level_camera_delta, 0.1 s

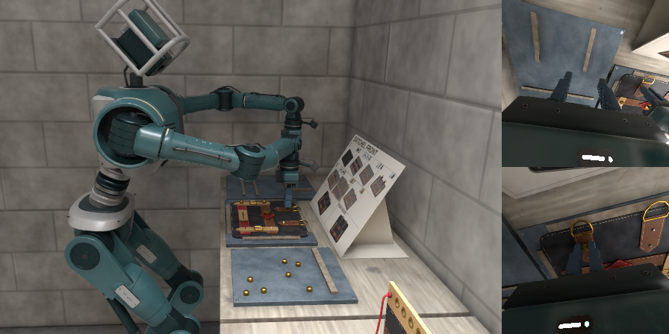R 134 507 1365, 0 100 0, 7 0 -100, 13. L 165 410 1588, 0 100 -1, 6 -1 -100, 48. Base. Camera 539, 0 27 96, 100 -2 0

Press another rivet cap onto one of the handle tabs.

R500504500500500500494 L500500500500500500500
